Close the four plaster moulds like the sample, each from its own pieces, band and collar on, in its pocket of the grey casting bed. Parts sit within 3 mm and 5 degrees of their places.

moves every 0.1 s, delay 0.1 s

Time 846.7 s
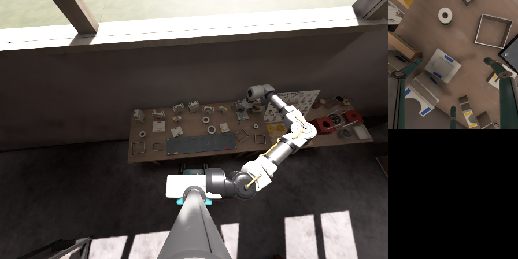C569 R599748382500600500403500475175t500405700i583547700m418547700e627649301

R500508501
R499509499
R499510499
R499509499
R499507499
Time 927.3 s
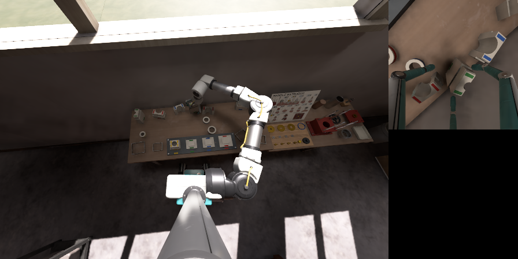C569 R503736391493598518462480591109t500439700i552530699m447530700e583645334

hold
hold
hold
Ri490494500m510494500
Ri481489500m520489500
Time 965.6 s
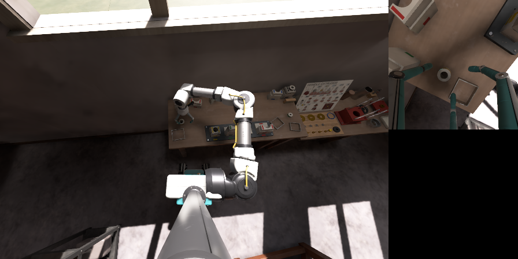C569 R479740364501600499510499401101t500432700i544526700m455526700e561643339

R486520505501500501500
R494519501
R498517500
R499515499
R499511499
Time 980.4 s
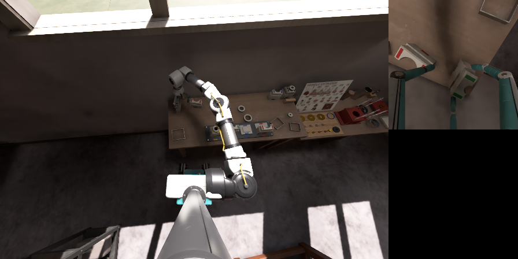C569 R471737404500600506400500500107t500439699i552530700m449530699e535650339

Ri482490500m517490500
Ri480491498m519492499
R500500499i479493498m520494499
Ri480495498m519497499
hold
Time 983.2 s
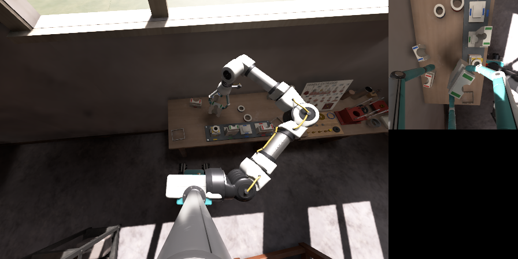C569 R544691371494600503463501407091t500439699i542519701m456520701e613625312

R560489470499471499500
R557494472499473499500
R549499476499477499500
R538506480499481499500
R525515486499487499500
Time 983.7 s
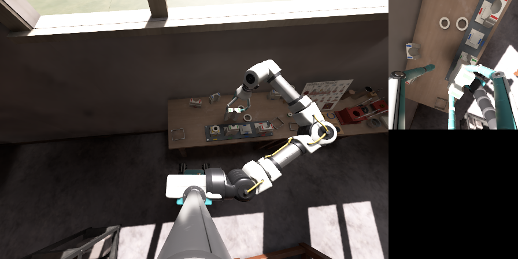C569 R568688360494600501501501400091t500439699i542519701m456520701e628631295

R514524492
R505534496499497500500e507512492
R501543498
R499551499
R499555499
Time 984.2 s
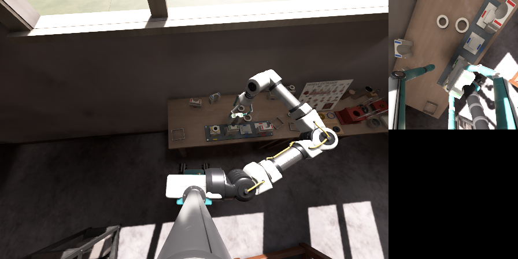C569 R573702357494600499510500400091t500439699i542519701m456520701e633636290

R499554499
R499549498
R499538498
R499525498
R499512499
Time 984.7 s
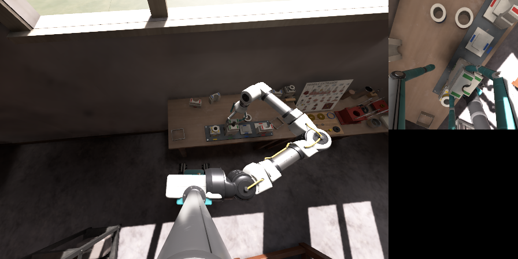C569 R573723357494600499510500400091t500439699i542519701m456520701e634643290

R498504499
hold
hold
hold
R499497499
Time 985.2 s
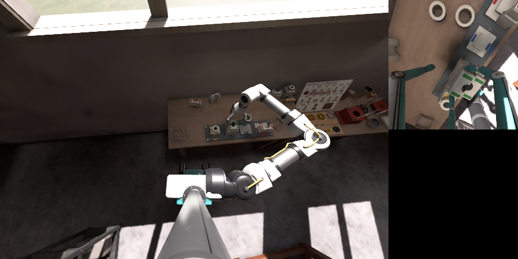C569 R573726357494600499510500400091t500439699i542519701m456520701e634645290

R500496500501501500500
hold
R500498498
R499500496
R499502495
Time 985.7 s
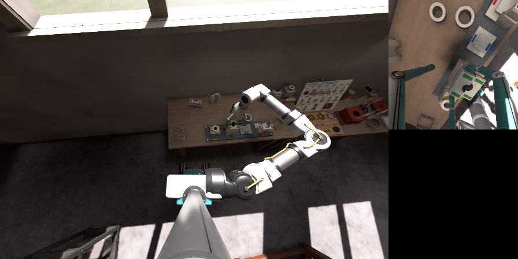C569 R573725358494600500509501400091t500439699i542519701m456520701e634645290

R499503496
R499504497e501501498
R499505497e501500498
R499504497e501501498
R499503497e501501498
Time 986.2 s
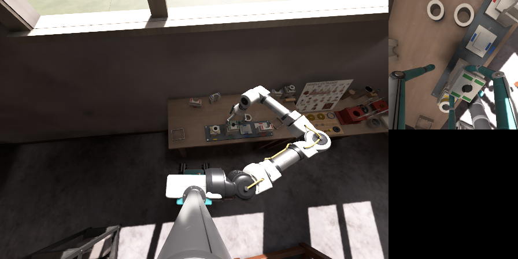C569 R573728357494600500509501400091t500439699i542519701m456520701e634645289

R499501497
R499501497
R499502498
R499503498
hold
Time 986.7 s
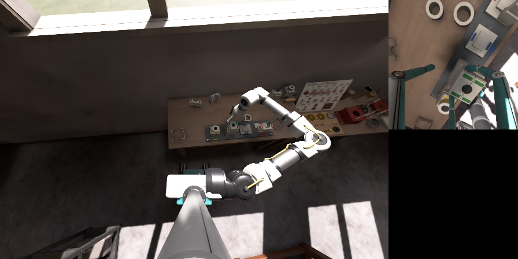C569 R573730356494600500509501400091t500439699i542519701m456520701e635645289

hold
R499498499
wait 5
Rt500487500i518511500m482510500
Ri521512499m479512499
Ri521511499m479512498
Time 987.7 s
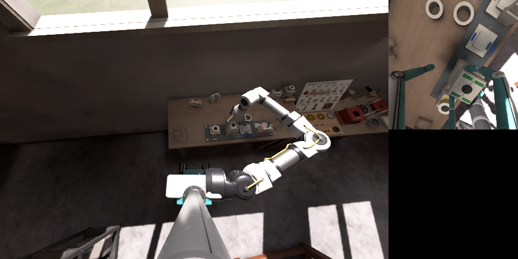C569 R574730356494600500509501400096t500435700i544521701m455522701e635646289

Ri516511498m486510498
Ri505507499m496505499
Ri499504500m502502500
Ri496500500
Rm503500500
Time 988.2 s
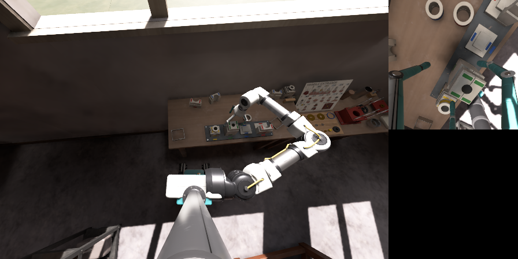C569 R574730356494600500509501400138t500427699i567537700m433537699e635646289

hold
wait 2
R499492498
R498484499
R497476500500498500500
R494472502500495500500
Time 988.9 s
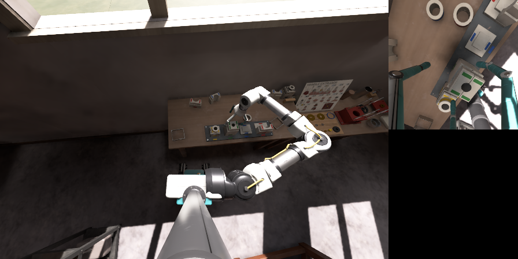C569 R573727356494600500509501400135t500426699i564537700m436537699e635645289

R488473506500488500500
R482476510500481499500
R473482516500471499500
R466487521500463499500
R461493524500458499500e473493538
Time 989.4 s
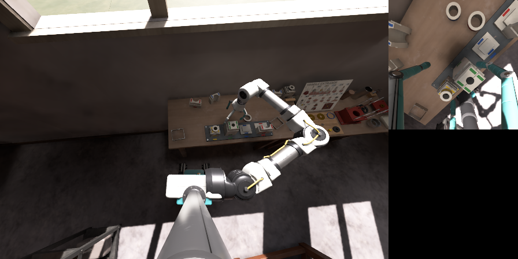C569 R567718360495600499534501406135t500426699i564537700m436537699e631642294

R458497525501456499500e471495538
R458501525501455499500e469497537
R457504525501454500500e467499536
R458507525501454500500
R458508526502453500500
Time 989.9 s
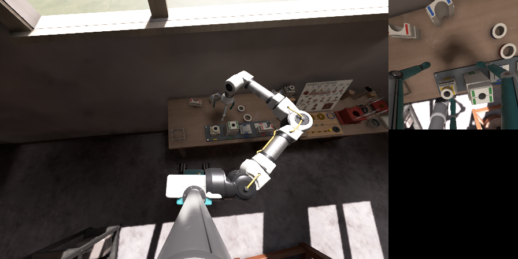C569 R551718371497600496584500445135t500426699i564537700m436537699e618640311

R458509525502453500500
R458510525502454500500
R458511525502454500500
R458512525502454500500
R458513525502453500500
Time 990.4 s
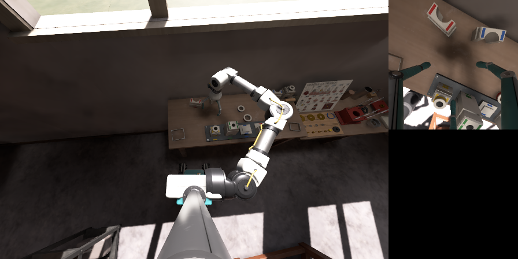C569 R534722382500600497600501509135t500426699i564537700m436537699e602642324

R458513524502453500500
R458514525502454501500
R458514525501454501500
R458514525501454501500
R459513525501454501500
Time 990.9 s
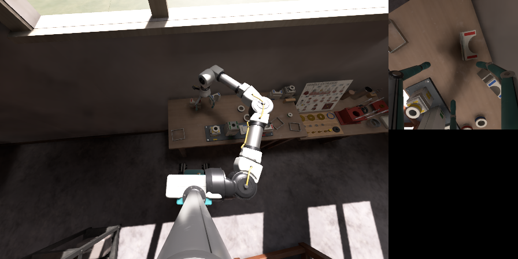C569 R517728393500600498572501569135t500426699i564537700m436537699e585647334

R462513523502457501500
R466513520502462501500
R474514515502470501500
R481513511501479500500
R489512506501488500500
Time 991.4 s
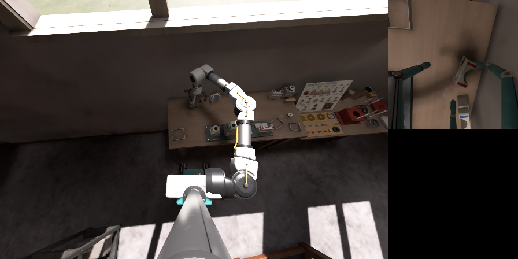C569 R504735402500600499525501597135t500426699i564537700m436537699e568652339

R494512502501494500500
R497511500
R499510499
R499508498
R499506498
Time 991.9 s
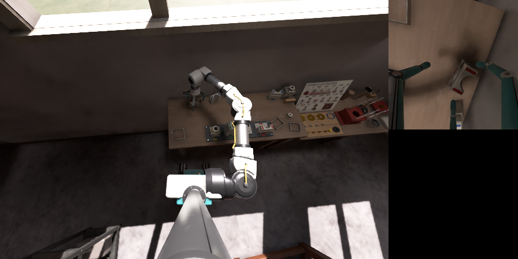C569 R502740403500600500517500599135t500426699i564537700m436537699e564655339

R499504498
hold
hold
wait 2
R500501500
R501504501
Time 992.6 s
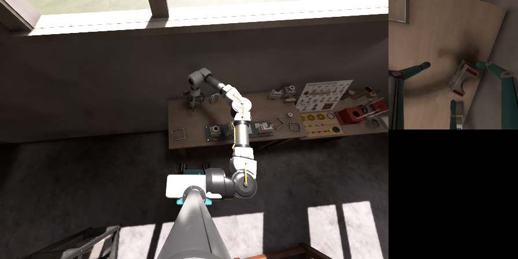C569 R502741403500600500517500599135t500426699i564537700m436537699e564656339

R502512501
R501519500
R500521499
R500518499
R499510499
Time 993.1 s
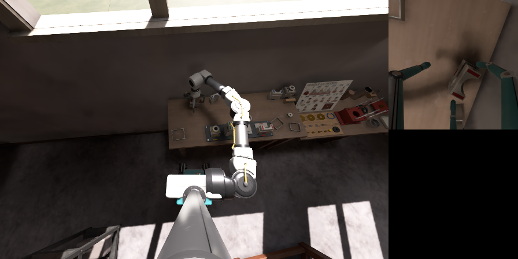C569 R502747403500600500517500599135t500426699i564537700m436537699e563659339

R499504499500500500500
hold
hold
hold
Ri490495500m512494500
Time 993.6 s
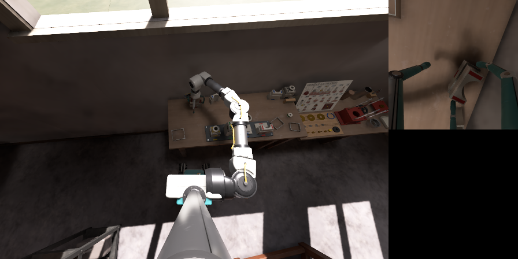C569 R502750403500600500517500599135t500426699i564537700m436537699e563661339

Ri479488502m521488502
Ri479488501m521488501
Ri479488499m521488499
Ri478491499m522491499
Ri478494500m521494500
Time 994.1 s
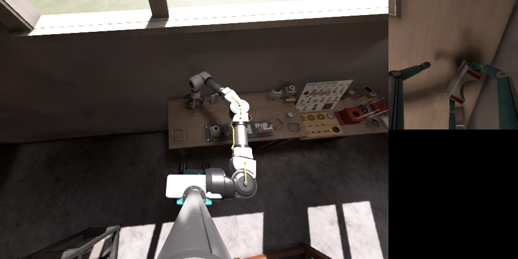C569 R502750404500600500517500599115t500426699i553525700m447525700e563661339

Ri479497500m521496500
hold
hold
R499493498i479495499
R500487498
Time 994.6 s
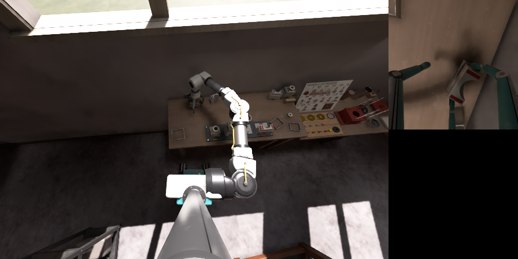C569 R502750404500600500517500599115t500426699i553526701m447526701e563661339

R503478498500503500500e505486500
R508471497500506500500
R518465494500511500500
R528463491500517500500
R541462488500524500500
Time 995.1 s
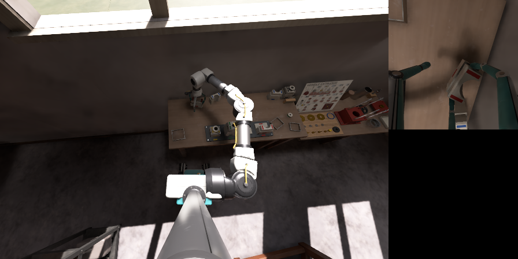C569 R506740402500600500525500597114t500426699i553525701m448525701e567655339

R550461486500529500500
R556462484500532500500
R558463483500534499500
R558466482500535499500
R558469482499536499500
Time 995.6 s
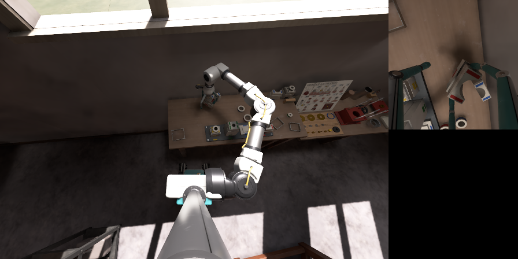C569 R528726397500600500563500577114t500426699i553525701m448525701e587646332

R559473482499536500500
R559477482499535500500
R559481483500535500500
R559484483500535499500e539493469
R559487483500535499500e537494468
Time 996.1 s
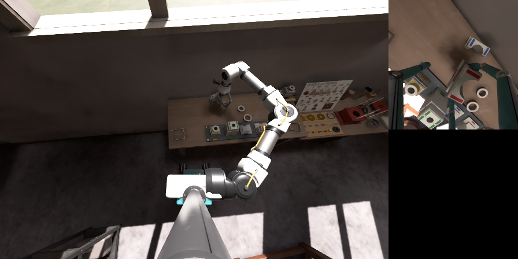C569 R553716390499600500593501536114t500426699i553525701m448525701e606642321

R559489482500535499500e535495467
R559491482500535499500
R560493483500536499500
R559494483500536499500
R559495483500535499500
